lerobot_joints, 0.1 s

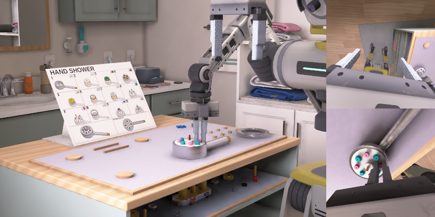R joints 50 137 -89 140 -91 51 -65, 117 -445 64, 0 0 -100, -93 36 0, 11. L joints 138 16 -107 80 135 -97 60, 401 44 377, 0 0 -100, 0 -100 0, 110. Torso joints 469. Base. Camera 1066 803 442, -54 -83 -18, -84 54 0
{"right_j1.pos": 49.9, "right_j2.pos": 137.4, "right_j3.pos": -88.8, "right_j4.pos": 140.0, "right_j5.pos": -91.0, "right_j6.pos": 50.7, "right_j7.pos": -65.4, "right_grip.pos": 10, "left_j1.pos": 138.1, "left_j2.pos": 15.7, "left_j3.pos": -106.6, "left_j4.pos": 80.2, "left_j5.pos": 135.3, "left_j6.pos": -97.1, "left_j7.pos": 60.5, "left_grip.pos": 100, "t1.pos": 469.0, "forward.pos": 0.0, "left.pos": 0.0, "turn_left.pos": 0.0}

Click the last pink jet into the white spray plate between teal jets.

{"right_j1.pos": 49.9, "right_j2.pos": 138.0, "right_j3.pos": -88.0, "right_j4.pos": 140.1, "right_j5.pos": -89.9, "right_j6.pos": 51.3, "right_j7.pos": -66.1, "right_grip.pos": 0, "left_j1.pos": 138.1, "left_j2.pos": 15.7, "left_j3.pos": -106.6, "left_j4.pos": 80.2, "left_j5.pos": 135.4, "left_j6.pos": -97.2, "left_j7.pos": 60.5, "left_grip.pos": 100, "t1.pos": 469.0, "forward.pos": 0.0, "left.pos": 0.0, "turn_left.pos": 0.0}
